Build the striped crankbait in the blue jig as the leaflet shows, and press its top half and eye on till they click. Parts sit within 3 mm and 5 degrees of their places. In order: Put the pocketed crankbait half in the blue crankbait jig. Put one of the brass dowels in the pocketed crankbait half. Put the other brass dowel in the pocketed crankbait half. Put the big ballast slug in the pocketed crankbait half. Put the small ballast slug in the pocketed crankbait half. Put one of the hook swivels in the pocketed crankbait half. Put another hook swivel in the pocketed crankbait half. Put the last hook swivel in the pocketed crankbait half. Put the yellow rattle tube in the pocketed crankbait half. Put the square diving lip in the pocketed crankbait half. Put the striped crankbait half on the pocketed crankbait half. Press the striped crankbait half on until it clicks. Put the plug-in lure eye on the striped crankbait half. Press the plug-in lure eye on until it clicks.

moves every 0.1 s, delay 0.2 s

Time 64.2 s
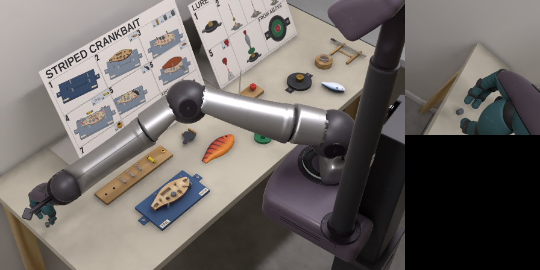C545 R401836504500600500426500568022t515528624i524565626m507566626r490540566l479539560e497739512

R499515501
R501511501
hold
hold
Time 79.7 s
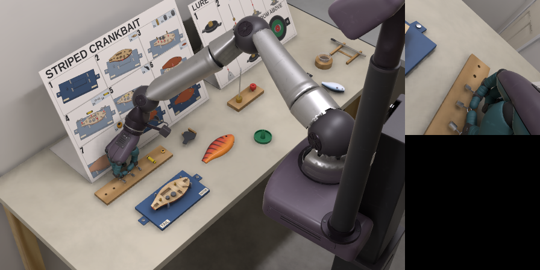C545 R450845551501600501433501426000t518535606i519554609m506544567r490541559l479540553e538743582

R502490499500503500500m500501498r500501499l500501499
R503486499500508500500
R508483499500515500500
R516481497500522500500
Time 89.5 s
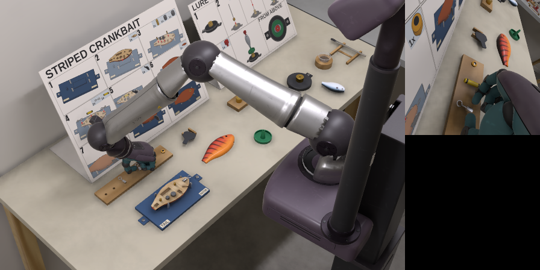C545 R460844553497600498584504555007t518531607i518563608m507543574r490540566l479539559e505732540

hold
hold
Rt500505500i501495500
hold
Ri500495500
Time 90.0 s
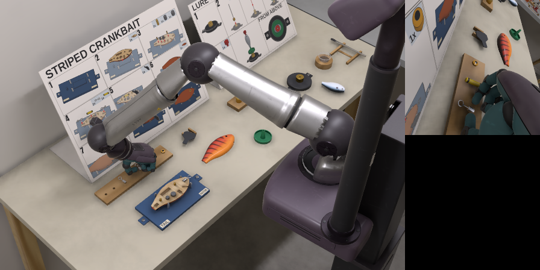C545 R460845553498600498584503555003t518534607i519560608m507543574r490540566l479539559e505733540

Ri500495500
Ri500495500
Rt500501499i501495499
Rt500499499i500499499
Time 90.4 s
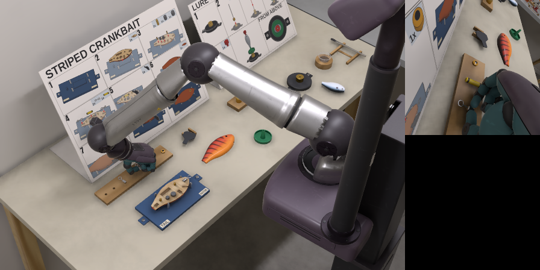C545 R460845553498600498584503555000t518536607i519555609m507543574r490540566l479539559e505733540

Rt500502498i500497498m500500498r500500498l500500499
Rt500503498m500500497r500500497l500500497
Rt501504498i501496498m500500497
Rm500500497r500500497l500500497
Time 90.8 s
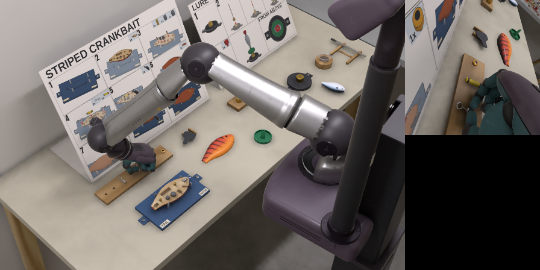C545 R460845553498600498584503555000t518535606i519554608m507543573r490540564l479539558e505733540

Rm500500497r500500497
Rt500505498m500500497r500500497l500501498
Rm500500497r500500497l500501498
hold
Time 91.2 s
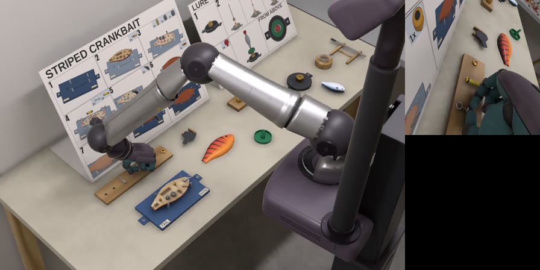C545 R460845553498600498584503555000t518535607i519554608m507544569r490540561l479540555e505733540

Rm500500497r500501498l500501498
R501496500
R501493500500498501500
R501490500500494501500m500501499r499501499
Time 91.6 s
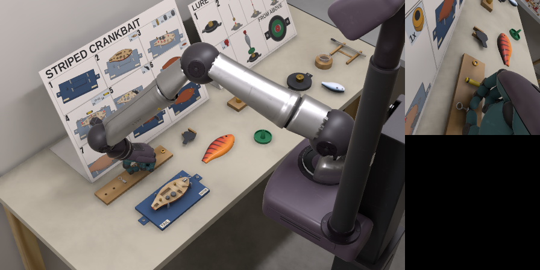C545 R460844553498600498584503555000t518535607i519554608m507544566r490541558l478541552e505733540

R502487498500488500500e503485494
R503484495500481500500e505478491
R505482490500474500500
R507482485500469500500
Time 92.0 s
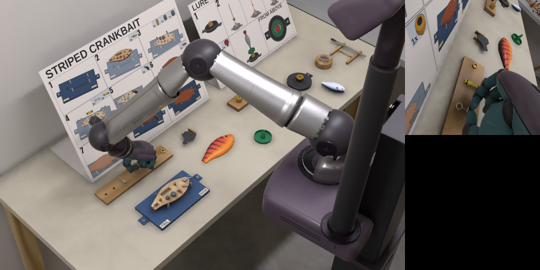C545 R460841553498600498577503563000t518535607i519554608m507544565r490542557l478541552e506728539

R510484481501467500500
R511487477501465500500
R511490475501465500500
R511493474500465500500
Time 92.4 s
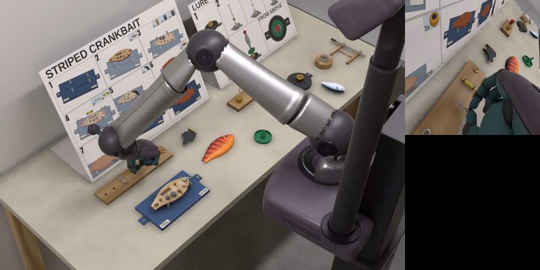C545 R462836547498600498551503586000t518535607i519554608m507544564r490542557l478541552e509718535

R511495474500465500500
R512497474500465500500
R512498474500465500500
R512499473500464500500
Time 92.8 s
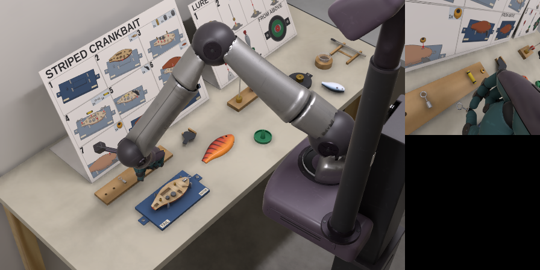C545 R466834538500600498510503599000t518535607i519554608m507544564r490542557l478541552e513711531

R512499474500464500500e508483485
R513500474500465500500
R513500474500465500500
R512501474500465500500
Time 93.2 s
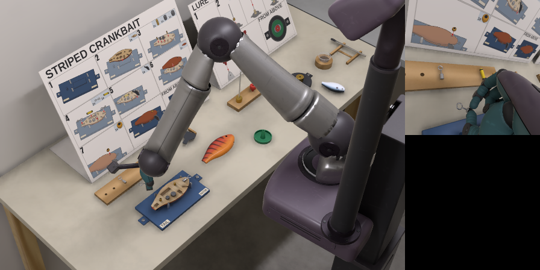C545 R469834531501600498476502597000t518535607i519554608m507544565r490542557l478541552e516705527

R512502474500465500500
R511502476500469500500
R510503480500473500500
R508503485500480500500
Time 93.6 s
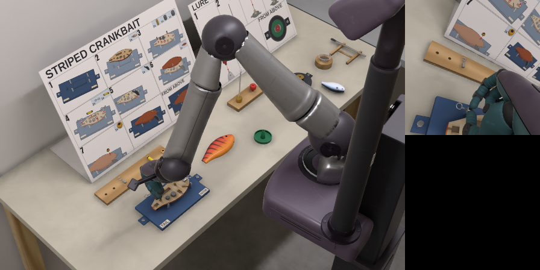C545 R472835523502600499442502581000t518535607i519554608m507544564r490542557l478541552e517702524

R506504490500485501500
R504504494500491501500
R502504497500494501500
R502503499
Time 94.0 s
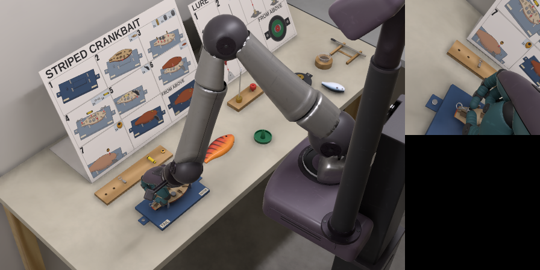C545 R474836519501600499427502569000t518535607i519554608m507544565r490542557l478541552e517702524

hold
hold
hold
hold
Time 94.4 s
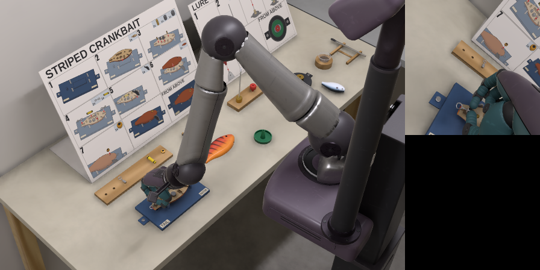C545 R474837518501600499426501567000t518535607i519554608m507544565r490542557l478541552e517702524

R501500501499503500500
R501500502498506501500
R502501502498508502500t501505497r500501500
R502501502498509502500
R502502502
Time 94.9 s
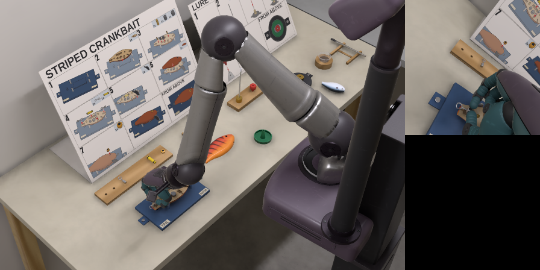C545 R474838519500600498430502571000t518535607i519554608m507544565r490542557l478541552e517703525

R501502501
R501503500
R501503500
R501503500
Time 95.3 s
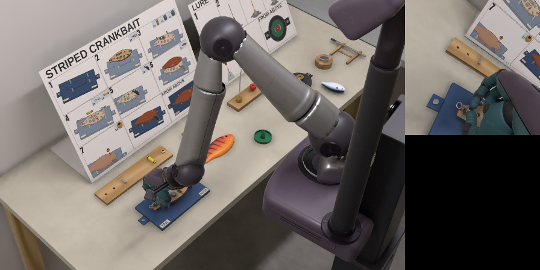C545 R474838519499600497433502574000t518535607i519554608m507544565r490542558l478541552e516704525

R501503500
R501503500t501504498
hold
R501502500
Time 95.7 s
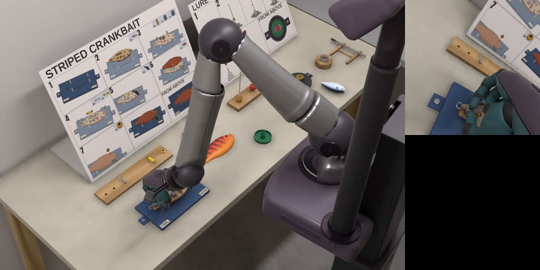C545 R474840519499600497433502574000t518535607i519554608m507544565r490542558l478541552e515705525

hold
R502501501
hold
hold
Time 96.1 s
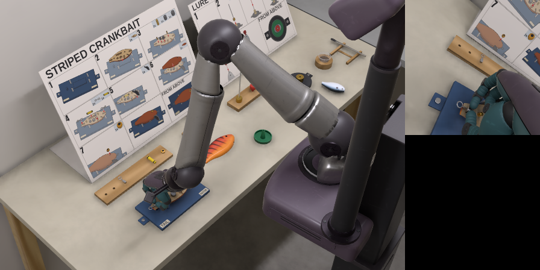C545 R474840519499600497433502574000t518535607i519554608m507544565r490542558l478541552e515705525

hold
Ri500497499
Rt500501500i500499500
Rt500499500i500501500
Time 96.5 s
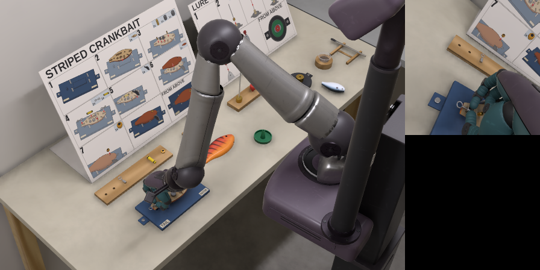C545 R474841519499600497433502574000t518535607i519554608m507544565r490542558l478541552e515706525

Rt500496501i500503500
Rt500494502i500506500
Rt500496500i499510500m500499504r500498503l500499502
Ri499507500m500500506r500497504l501497503
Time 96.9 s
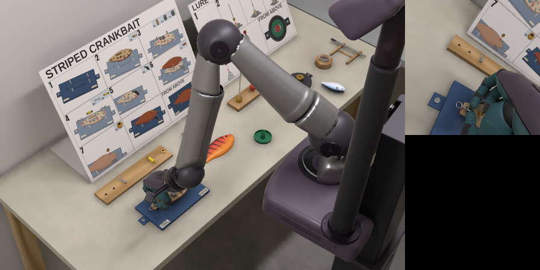C545 R474841519499600497433502574003t518532607i519557608m507544565r490542558l478541552e515706525

Rt499499499m500500506l501498504
R501499500m499500505r500500505l501498503
R501498499m499499504l500500502
R502496499r500501503l500500502
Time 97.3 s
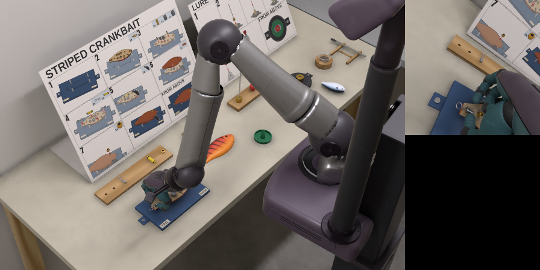C545 R474841519499600497433502574009t518530607i518564608m507544571r490539562l479539556e515706525

R502492499r500500502
R502488499l500500502
R501485500r500500501
R502486500
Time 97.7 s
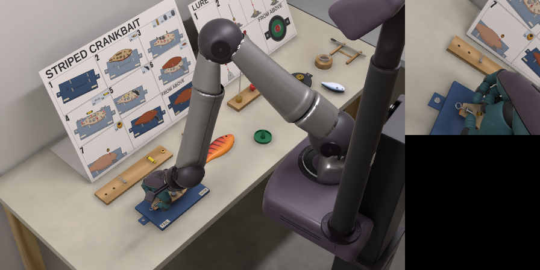C545 R474839519499600497433502574008t518530606i518564608m506543574r490540566l479539559e516704524

R502489500
hold
R501497500
hold
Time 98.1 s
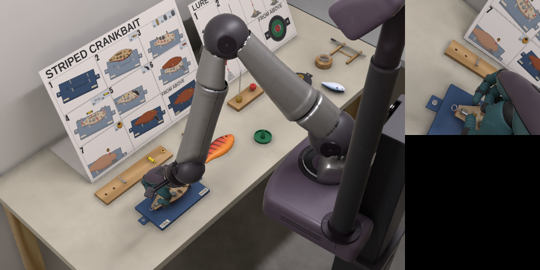C545 R474835519499600497433502574008t517530606i518564608m506543574r490540566l478539559e518701524

hold
R500495502500495500500
R498492504500489500500
R491491510500480500500
R485493516500472500500
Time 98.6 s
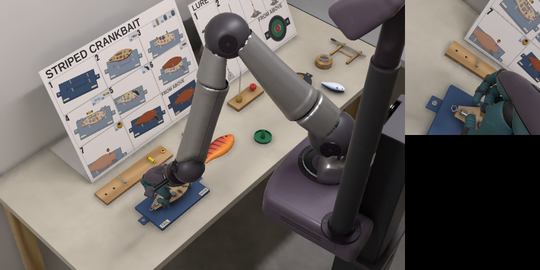C545 R474834519499600497430502571008t517530606i518564608m506543574r490540566l478539559e519700525

R479495522500466500500
R476496526500461500500
R475497527500459500500
R475498528501457500500
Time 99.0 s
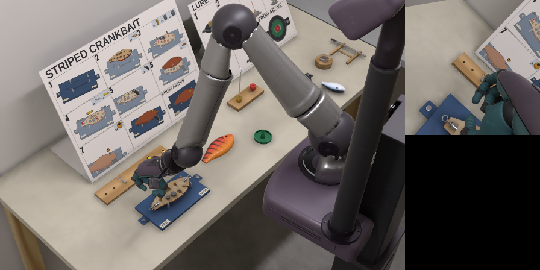C545 R468832525501600497410502544008t517530606i518564608m506543574r490540566l478539559e523699532

R475499529501457500500
R474500529501457501500
R474500530500457501500
R474501530500457501500
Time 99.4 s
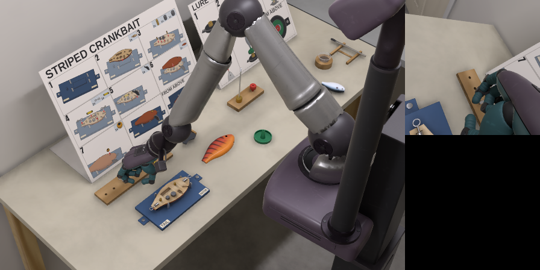C545 R459832533503600498400503499008t517530606i518564608m506543574r490540566l478539559e528704550

R474502530500458501500e514548554
R476504529500460501500
R479506524500466502500
R484507519500472501500
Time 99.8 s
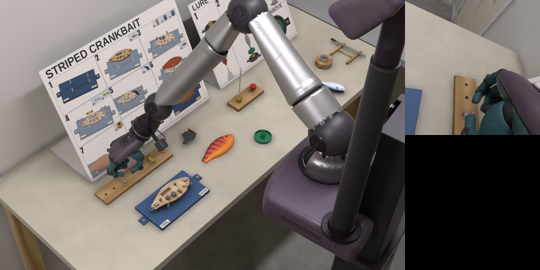C545 R450833542503600500411503454008t517530606i518564608m506543574r490540566l478539559e533717567

R490508512500479501500
R495508507500485501500
R499507503500490501500
R500506502
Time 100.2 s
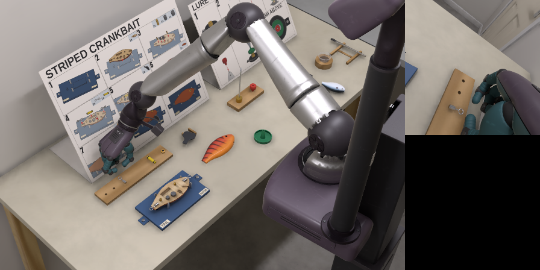C545 R446836547502600501428502431008t517530606i518564608m506543574r490540566l478539559e532728573

R500504501
R501502500
hold
hold
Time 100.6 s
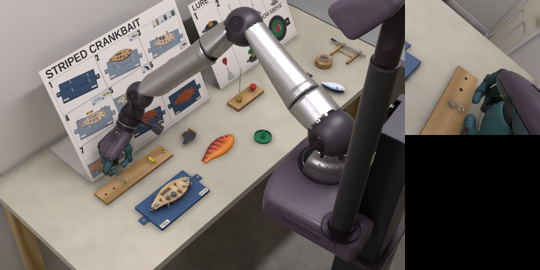C545 R446838547501600501430502429008t517530606i518564608m506543574r490540566l478539559e531731574

R499506497500498500500
R497513495500496500500
R497518494500496500500
R497517495500497500500
R500514497
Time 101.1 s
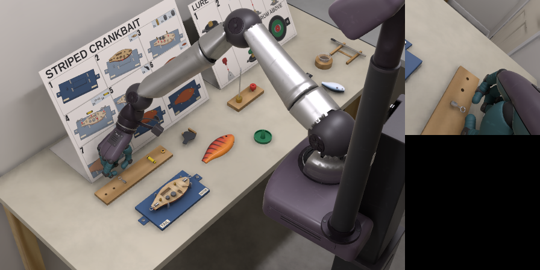C545 R445840546501600501432502427008t517530606i518564608m506543574r490540566l478539559e530734574

R500509498
hold
R501502500
hold
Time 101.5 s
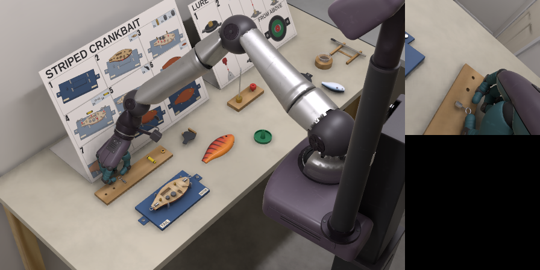C545 R444845545502600501433502426008t517530606i518564608m506543574r490540566l478539559e528737574

R501500500
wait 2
Rt500505500i500495500
hold
Ri500494500
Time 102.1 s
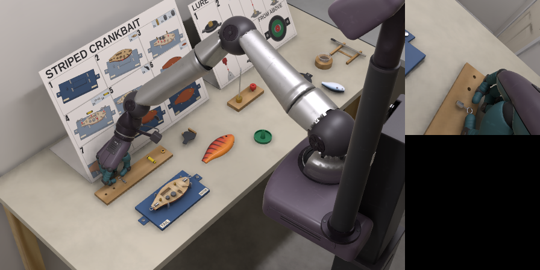C545 R444845545502600501433502426008t517530606i518564608m506543574r490540566l478539559e528738574

Ri501494500
Rt500501500i501494500
Rt500501500i501494499
Rt500502500i500495499
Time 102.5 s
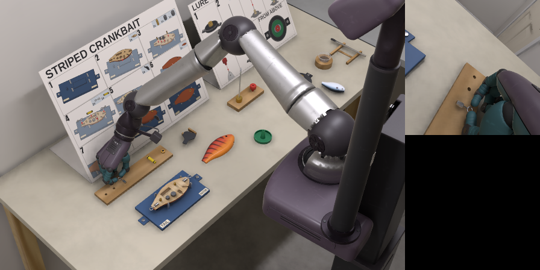C545 R444845545502600501433502426000t517535607i519557609m506543574r490540566l478539559e528738574

Rt500499499i500498499
Rt501502498i501497498m500501499r500500498l501501499
Rt501503497i501496497m500500497r500500497l501501497
Rt501505498r500500497
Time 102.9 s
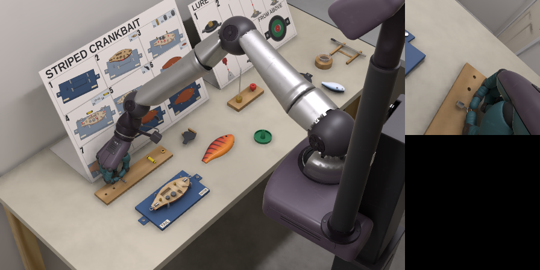C545 R444845545502600501433502426000t517535607i519554609m506543574r490540566l478539559e528738574

Rt500505498i500496498m500500497r500500497l501500497
Rm500500497r500500497
Rt500504498m500500497r500500497l500500498
Ri501495497m500500497r500500497l500500498
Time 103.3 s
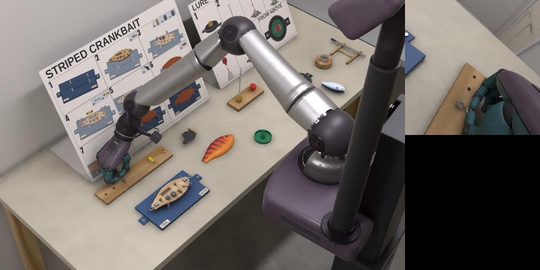C545 R444845545502600501433502426000t518535606i519554609m506543570r490540562l479539556e528738574

hold
Rm500500497r500501498l500501498
R501497500
R501494500500499500500
